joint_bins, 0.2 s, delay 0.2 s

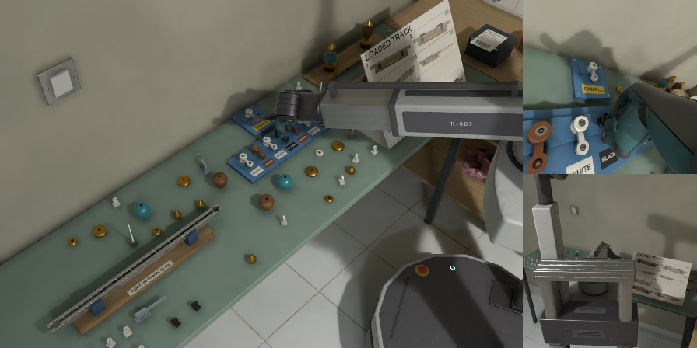R joints -1 73 154 -39 -63 81, 715 -86 31, -1 -1 -100, 42 -91 0, 0, tips 17 39 103, 19 57 103, 6 36 87, -9 31 78, -19 32 70. Torso joints 693. Base. Camera 292 1058 1203, 26 -62 -74, -92 -39 0

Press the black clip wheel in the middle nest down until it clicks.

128 127 130 128 129 129 0 128 128 128 128 128 128 128 128 128 128 128 128 128 128 128 128 128 128 128
